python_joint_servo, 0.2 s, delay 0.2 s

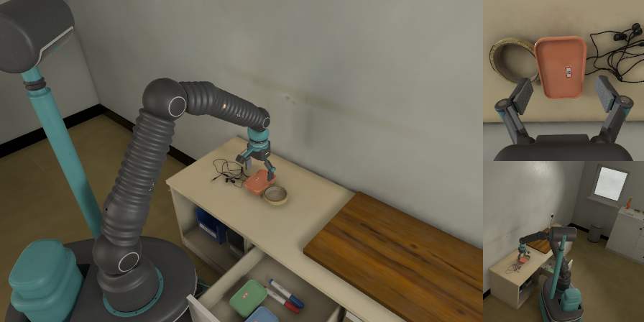R joints -43 28 100 0 52 -2, 467 385 463, 0 0 -100, -72 69 0, 92. Torso joints 89. Camera 399 -596 1282, 0 79 -61, 100 -4 -4
arm.servo_j([-0.759, 0.487, 1.738, -0.003, 0.912, -0.044])
arm.gripper.move(0.092)
torso.move(0.089)

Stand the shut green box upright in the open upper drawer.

arm.servo_j([-0.796, 0.465, 1.746, -0.004, 0.930, 0.228])
arm.gripper.move(0.044)
